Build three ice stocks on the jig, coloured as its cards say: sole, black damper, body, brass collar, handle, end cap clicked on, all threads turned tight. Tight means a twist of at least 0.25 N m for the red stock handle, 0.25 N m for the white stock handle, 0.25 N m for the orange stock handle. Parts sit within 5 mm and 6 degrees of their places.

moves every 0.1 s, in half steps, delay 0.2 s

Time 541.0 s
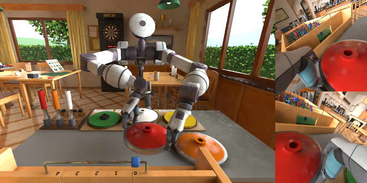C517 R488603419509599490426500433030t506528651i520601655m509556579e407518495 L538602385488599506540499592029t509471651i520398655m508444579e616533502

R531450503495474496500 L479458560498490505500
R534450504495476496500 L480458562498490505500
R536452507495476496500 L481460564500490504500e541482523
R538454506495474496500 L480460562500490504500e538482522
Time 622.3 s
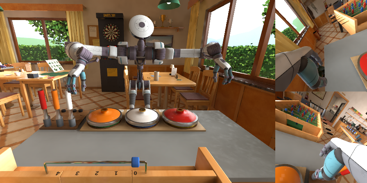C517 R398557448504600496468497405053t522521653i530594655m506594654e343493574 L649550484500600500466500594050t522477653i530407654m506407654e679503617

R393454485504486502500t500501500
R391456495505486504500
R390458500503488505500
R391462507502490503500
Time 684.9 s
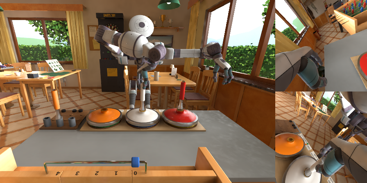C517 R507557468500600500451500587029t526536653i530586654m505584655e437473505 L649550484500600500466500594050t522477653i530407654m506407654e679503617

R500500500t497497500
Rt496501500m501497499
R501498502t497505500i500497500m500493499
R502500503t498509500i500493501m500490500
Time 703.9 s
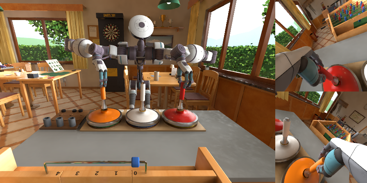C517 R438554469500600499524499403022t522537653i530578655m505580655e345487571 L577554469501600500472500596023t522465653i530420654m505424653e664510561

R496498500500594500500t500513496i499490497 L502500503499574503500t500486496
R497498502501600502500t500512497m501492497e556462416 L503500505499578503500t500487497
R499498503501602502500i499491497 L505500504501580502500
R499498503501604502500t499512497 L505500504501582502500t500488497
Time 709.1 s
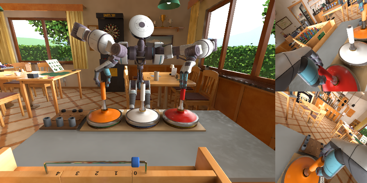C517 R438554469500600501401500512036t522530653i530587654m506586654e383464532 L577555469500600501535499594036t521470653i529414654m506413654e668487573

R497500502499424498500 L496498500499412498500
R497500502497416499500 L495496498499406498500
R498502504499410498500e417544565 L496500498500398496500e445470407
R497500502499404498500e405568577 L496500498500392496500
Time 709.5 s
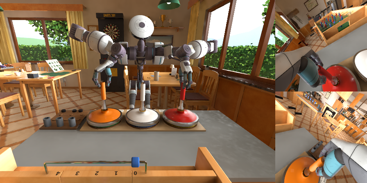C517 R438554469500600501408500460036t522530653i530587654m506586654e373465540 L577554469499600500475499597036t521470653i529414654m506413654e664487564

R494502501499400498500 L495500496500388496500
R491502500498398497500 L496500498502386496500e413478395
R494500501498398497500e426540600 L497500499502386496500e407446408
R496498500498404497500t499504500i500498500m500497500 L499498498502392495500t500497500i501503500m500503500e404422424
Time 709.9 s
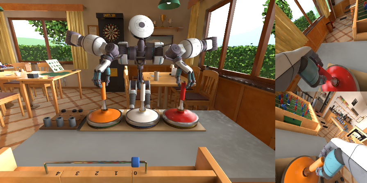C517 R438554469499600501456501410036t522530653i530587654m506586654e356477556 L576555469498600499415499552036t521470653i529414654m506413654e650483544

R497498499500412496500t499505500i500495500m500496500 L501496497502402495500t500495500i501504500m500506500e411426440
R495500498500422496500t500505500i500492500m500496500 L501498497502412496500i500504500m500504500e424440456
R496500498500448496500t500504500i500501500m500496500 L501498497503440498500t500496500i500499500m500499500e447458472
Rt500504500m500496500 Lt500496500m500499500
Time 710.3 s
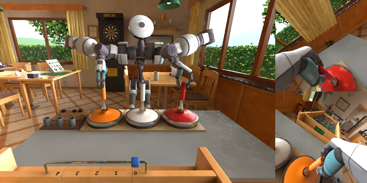C517 R437554469499600500518501402029t521534653i530584655m506582654e347482570 L576555468500600499401499485029t521466653i530417655m506417655e633469532

R501500502t500499500m500496500 Lt500496500
Rt500504499i500495500m500501500 Lt500500499i500502500
Rt501509498i499491499m500500499 Lt501496499i500506499m500503499
Rt501507498i499493499 Lt501491497i499508498m500504498
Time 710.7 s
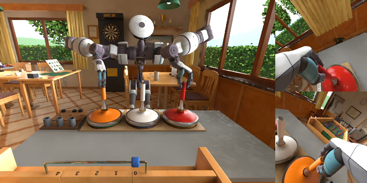C517 R437554469500600500527500404026t521536653i530585655m506579654e346483572 L576555468500600500403500474027t521463653i530415655m506415655e630467531

Rt501505499i500495499 Lt501492498m500503499
L501500502
Rt501506498 Li500506499
Rt501507498i500494498
Rt501508498i499493498m500499500
hold
R500500500500514500500t501509498e500510496 L499500503500514500500
R501500502500544500500i500493499m500499500e508522477 L499500503500544500500
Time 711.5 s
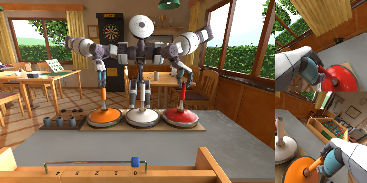C517 R437554469500600500527500404024t521537653i530583654m506579654e346483572 L576555468500600500403500474024t522462652i530417655m506417654e630467531

R504500502500572500500 L500500504500572500500
R505500502500588500500t501511497i500491498m500498499 L502500503501588502500t499491498i500507498m500503499e547492547
R506502499501596502500t502512497m500497499 L502502503501596502500t499490497i500508498
R506502499502604503500t503513497i499490498 L502502503499602503500t499488497i500509498m500503499e585534573
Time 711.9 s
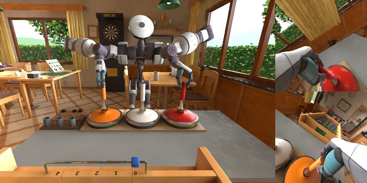C517 R437554469501600500492501400024t521537653i530583655m506579654e349485565 L576555469501600500400501508024t523462652i530417655m506417654e636466537

R506502499502610503500 L502502503499610503500
R506502499502614503500e588468395 L504502502499614503500
R505502497502612503500e593464401 L504502502499614503500i499508498e589544608
R505502497502608503500e593450417 L504502502499608503500
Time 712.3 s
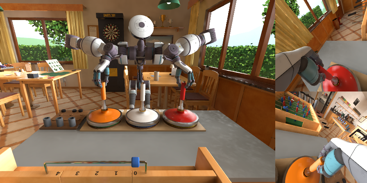C517 R438554469502600500427501431023t520537653i530583655m505578654e362479546 L576555469501600501431500573023t522462653i531418654m506418654e653472552

R505502497504596502500e587446435 L504502500499598503500
R504502495504588502500e577450449 L504502500500588504500
R502500495504582502500 L503502498500582504500
R502502496504576502500e550480467 L503504498500576504500
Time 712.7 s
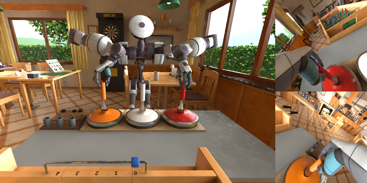C517 R438554469501600499400501496023t520538653i530583655m505579654e378470533 L576555470502600501497499600023t522462653i530418654m506418654e665480569

R502502495503570501500e545476474 L503504498499570503500
R502502495502568499500 L503504498499568503500e512532514
R500502496502568499500 L502502496500568504500
R500502496502568499500e512510489 L502504495502568503500e503542489
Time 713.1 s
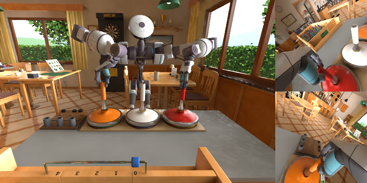C517 R438554468500600500412500547023t520538653i530583655m505579654e387467528 L577554470502600500547499588023t522462653i530419654m506418654e668484574

R500502496502566499500 L502502495501568502500e497544479
R500502496502568499500 L502502495501570502500
R500502496501576497500t504512497i499489497 L502504495501576502500
R498502497499582498500 L500502496503580501500
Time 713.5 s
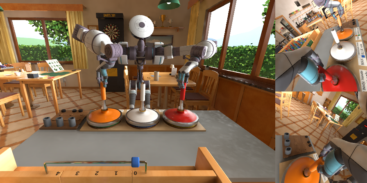C517 R438554468500600500443500582023t520538653i530583655m505579654e388469526 L577554470501600499582500557023t522463653i530419654m506418654e668492571

R498502497499588498500 L499502494503588501500
R496502498501598497500 L499502494503600501500e450506411
R495502496501608497500 L498502492503610501500
R494502497499614498500 L496502493503616501500t498487496e426498395
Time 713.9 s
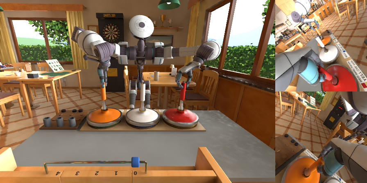C517 R438554468499600500498500600023t522538653i530583655m505578654e383473528 L578555470501600499600500502023t522463653i530419654m506418654e662495558

R495502498499618498500 L494502494502618499500e421496398
R494502501498618497500 L494502494502620499500e419484406
R494502501498618497500t501507498i500493498m500499499e405532595 L493500495503618498500t498493498i500504499m500501500e418484416
R495502503498618497500t500501500i500499500m501500500 L493500495502618496500t500499500i500501500m500501500e426478430
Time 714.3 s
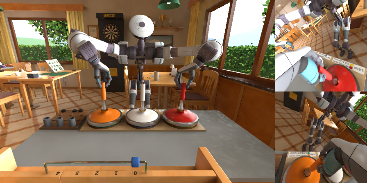C517 R437555468498600501571501571023t522538653i530583655m505578653e369475540 L578555469499600499571500429023t522462653i530419654m506418654e648494540

R497500502498602497500t501500500i500501500m500501500 L491500496502602496500t501500500i500499500m500499500e438462448
R498500504498558497500t500499500i500501500m500501500 L493500499502560496500t500501500e463468471
R498500501496520498500m500501500 Li500500499m500498500
Rt500499500i499500500 L503502498t499500500m500498500
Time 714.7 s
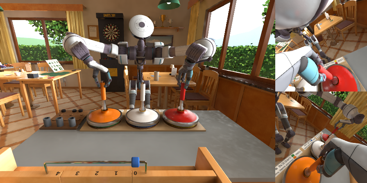C517 R437555468499600502600501504026t521537653i530585655m506580654e356477556 L577555468499600500504500400027t523464653i530416655m506418654e636488529

Rt500496500i499504500m500503500 Lt499502500i500497500m500497500
Rm500504500 Lm500498500
Rt500496500 Lm500499500
Rt500497500i500499499m500502500 L498498501t499502500
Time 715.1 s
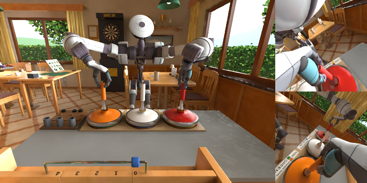C517 R437555468500600500600500500031t521534653i529588655m506582654e355477557 L577555468500600500501500400031t523466653i530415654m506415654e636488529

R500500500i501497499m500502500 Lt499503500
hold
Ri500498500 Lm500499501
hold
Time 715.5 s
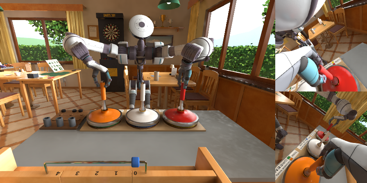C517 R436555468500600500600500500036t521531653i530587654m506586654e355477557 L577555468500600500501500400034t522469653i530414654m506415654e636488529

R500500500500496500500 L498500501500498500500
R500500500500466500500 L500500500498466501500e515498514
R502502499500426500500 L503502501498422501500
R505502497500398500500i500499500 L507502501500394500500e556510551
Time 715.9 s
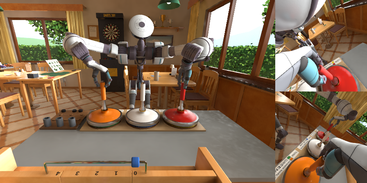C517 R436555468500600500600500509036t521530653i530587654m506586654e356477555 L576555469501600500508500400036t522470653i530414654m506414655e637488530

R509500495501390502500 L507504501501388502500
R507500496502390503500e581492412 L504500502499386503500e574502578
R504500500502390503500e580488422 L503500505498386501500
R504498502501390502500 L501498506497386502500
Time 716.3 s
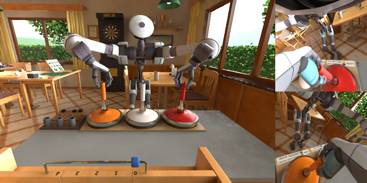C517 R437555467501600499568500573036t521530653i530587655m506586654e369479539 L577555468502600500575499433036t522470653i530414654m506414655e649489541

R504500502501390502500 L500500504498386504500e573506604
R505500502502398503500 L500500504498394504500
R505500502500408504500e543484471 L499498503498404504500e547494584
R503500501499416503500t500499500e532474484 L498500504497414502500
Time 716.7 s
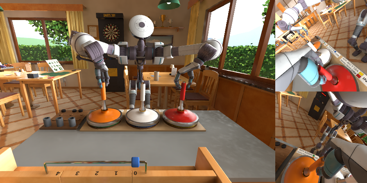C517 R438555468502600500500500600036t521530653i530586654m506586654e381477528 L578555469502600501600498505036t522470653i530414654m506414655e662489560

R501500502499424503500e532456491 L498498504497422502500
R501500502499430503500 L498498504497428502500
R501498502499434503500e513474499 L498498501497430502500
R501500502499434503500 L498500501498432501500
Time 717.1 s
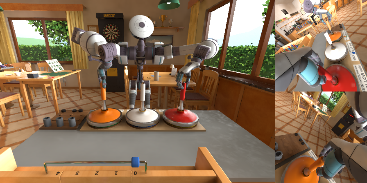C517 R438555468501600500448501585036t521530653i530586654m506586654e386471526 L577555470501600501582499558036t522470653i530414654m506414655e667487571

R501500502499436503500 L496500500498434501500e509510516
R499502503500436500500 L498500501497434499500e504528502
R499500503500434500500e487484517 L500500500499430498500e501526493
R499500503500430500500 L500500500499426498500
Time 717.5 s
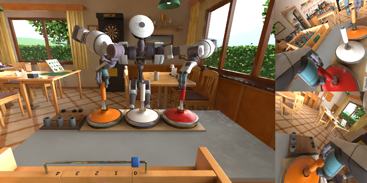C517 R438555468501600500415500553036t521530653i530586654m506586654e386469527 L577555470500600501547500588036t522470653i530414654m506414655e669488574

R499498503498428501500 L497498499497422499500
R498500504498422501500e464488534 L497500499498416497500
R499500503497414499500e450500542 L495498498498410497500e460472429
R498500501499406498500 L496498498498402497500
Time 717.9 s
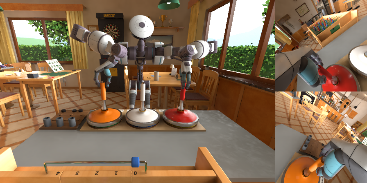C517 R438555469500600501400500504036t521530653i530586654m506586654e381466532 L577555470499600501494499600036t522470653i530414654m506414655e666488568

R497502502499400498500 L496500498499394498500e432466401
R495502503499396498500e409532584 L496502498501388497500
R495500503499392498500e398570592 L498498497502386495500
R494500501498394497500 L496500498502388495500e409458404
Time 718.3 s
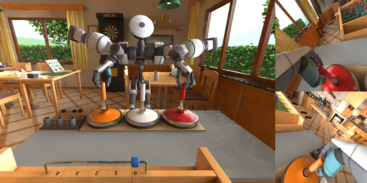C517 R438555469499600501421500439036t521530653i530586654m506586654e367469545 L576555469498600500430499571036t522470653i530414654m506414655e655482551

R493500499498396497500 L498498497502392495500e407434422
R496500500498402497500t500502500i500498500m500499500 L501498497502398496500t500498500i500501500m500503500e413438436
R497498502498410497500t500505500i500495500m500496500 L502496499502406496500t500495500i500505500m500506500e424446451
R497500499500416496500m500492500 L503500498501412497500i500508500e436462460
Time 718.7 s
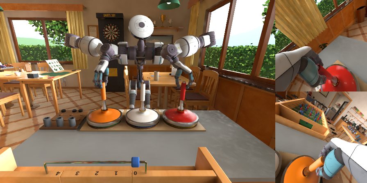C517 R437555469498600501482501402036t521530653i530586655m506586654e351480563 L576555469499600499400499504035t522470653i530414654m506414655e638473535

R496500498500434496500t500504501i501500500m500496501 L503498498501430497500t500496500i500499500m500506500e453470474
R496500498500464496500t500503500i500500499m500496500 L500498500502460499500t500496500m500501500
Rt500504500m500497500 L498498501
Rt500502499i500496500m500499500 Lt500498499i499505499m500503498
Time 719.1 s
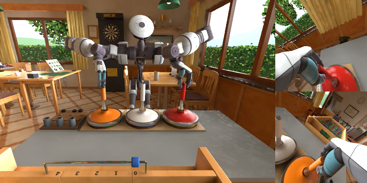C517 R437555469499600500528500404027t521535654i530585655m506580654e346484572 L576555468500600500410500457027t522464653i530415655m505419655e629467530

Rt501507498i500492499m500499499 Lt500494498i499509499m500506498
Rt501511497i500489498m500497498 Lt501488497i500511498m501507498
R500500500500504500500t501508498i500493498m500498499 L500500500500504500500t500492498i500506499m501504499
R503500501500530500500e502516487 L498500501500530500500t501491498i500507499
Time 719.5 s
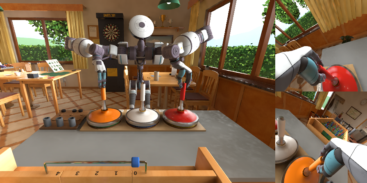C517 R437555469500600500528500404023t521537653i530584655m506578654e345485572 L577555469500600500410500456024t522463653i530417654m505421654e629467530

R504500502502562499500e513522465 L500500500500562500500t501490497i500508498m500504498e519486521
R505500502500584500500 L500500500500584500500t501489497i500509498m500505498
R505500502500596500500t503509498i499492499 L498502501500594500500e546486545
R507500501501602502500t503511497i499491498m500497499 L499502503501600502500
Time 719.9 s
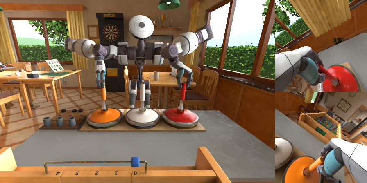C517 R437555469501600501492501400023t520538653i531584654m505578654e347487566 L576555469500600500400501491023t522463653i530417655m506421654e632465533

R506500499501608502500i499490498e574464396 L499502503501608502500e583532570
R508500498502614503500t503511497 L500502500499614503500
R507500496502616503500e592470395 L501502502499614503500
R507502496502614503500e599448407 L501502502500612504500e589542604
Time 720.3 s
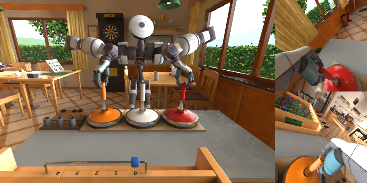C517 R438555470502600500427502432023t520538653i530584655m505577654e360482548 L576555469501600501421500562023t522463653i530418655m505421654e647469546

R504500495502606503500e596434425 L501502502500606504500
R502500496504598502500 L501502502500598504500
R502500496504592502500e557494451 L501502502499590503500e549540574
R502500495503582501500 L498502501499580503500
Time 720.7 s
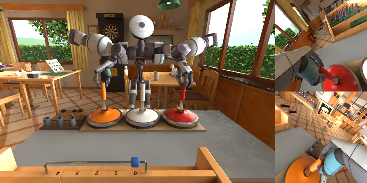C517 R438555469501600499400501500023t520538652i530584655m505578654e376473533 L577555470501600500485500599023t522463653i530418655m505421654e662477565

R500500496503574501500 L498504501502572503500
R500500496503570501500e524514477 L500504500502568503500
R500500496503568501500 L500504500502568503500e510528513
R500500496502568499500 L500504500501568502500e509538504
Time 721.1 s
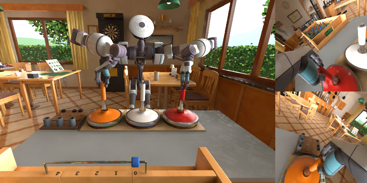C517 R438555469500600500414500552022t520538652i530584655m505577654e383476527 L577555470501600500537500593023t521463653i530418655m505421654e668482574

R500500496500568500500 L498502501501568502500
R498500497500570500500t504511497i499490497 L498502501503568501500
R496500498502570499500 L498504501503570501500
R496500498501572497500e488510507 L497504499503572501500
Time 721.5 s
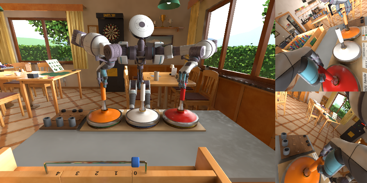C517 R438555468499600500448500585022t521538652i530584655m505577654e384478525 L577555469501600499575500566023t522463653i530418655m505422654e669488573

R498500497499574498500 L499502498503574501500t501488497m501503500e478504453
R496500498500582500500 L500502500503582501500
R495500498501592497500 L497502499503592498500
R495500498501602497500e448512541 L497504499503602498500e449506410
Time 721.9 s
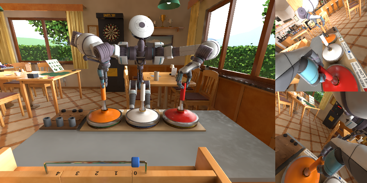C517 R438555468499600500498500600022t522538652i530584654m505577653e381480527 L578555469500600499598500519023t522464653i530418655m506422655e665490564

R493500499501610497500 L497502499503612498500e434500400
R494500501499616498500m501499500 L499502498503616498500e424498398
R494500501499620498500 L497502499503618498500e420494400
R493500504498620497500 L497502499502618496500
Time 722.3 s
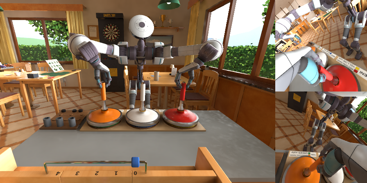C517 R438555468499600500567501575022t522538652i530584654m505577653e369481537 L578555469499600499584500447023t523464653i530418655m506422655e653491546

R493500504498618497500t502510498 L497500499502620496500e423490422
R496500505498612497500t501505499i500495499m500499500e431494601 L497500499502612495500t500494498i500503499m500501499e431476436
R496500505498600497500t501500500i500499500m500499500 L497500499502600495500t499500500i499500500m500499500e439458454
R498498505498588497500t500499500i500501500m500501500 L497500499502588495500t499501500i500499500e447440468
